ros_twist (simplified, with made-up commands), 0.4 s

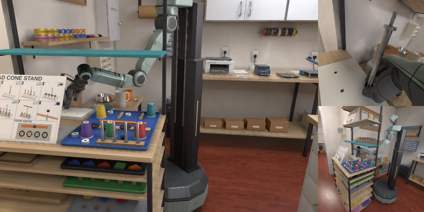R 729 -103 903, 37 -9 -93, -24 -97 0, 15, tips 25 38 150, 31 71 150, 8 71 148, -14 51 67. Base. Camera 1097 1293 1327, -57 -76 -31, -80 60 0

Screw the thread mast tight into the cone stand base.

twist: {linear: {x: -0.045, y: -0.029, z: 0.000}, angular: {x: 0.00, y: 0.00, z: 0.00}}
gripper: {position: 0.000}
thumb: {thumb_x: 0.000, thumb_y: 0.000, thumb_z: 0.000}
index: {index_x: 0.000, index_y: 0.000, index_z: 0.000}
middle: {middle_x: 0.000, middle_y: 0.000, middle_z: 0.000}
ring: {ring_x: 0.000, ring_y: 0.000, ring_z: 0.000}
cmd_vel: {linear: {x: 0.000, y: 0.000}, angular: {z: 0.000}}
